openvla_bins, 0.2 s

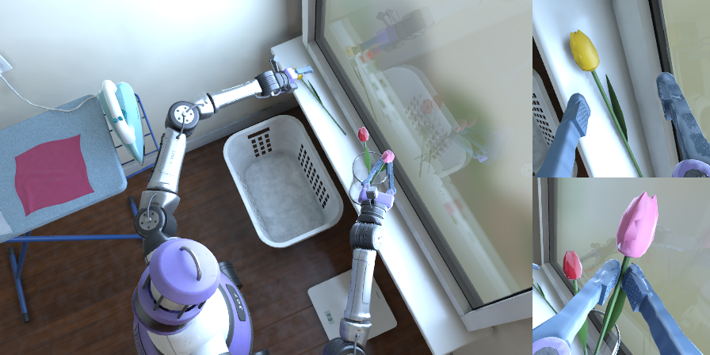R 324 -38 1318, 29 -92 25, 96 26 -12, 4. L 127 -364 1755, 60 -25 76, 57 -53 -62, 74. Camera 1578, -7 -37 -93

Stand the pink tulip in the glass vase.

133 138 154 128 128 128 2 126 126 130 116 120 118 190
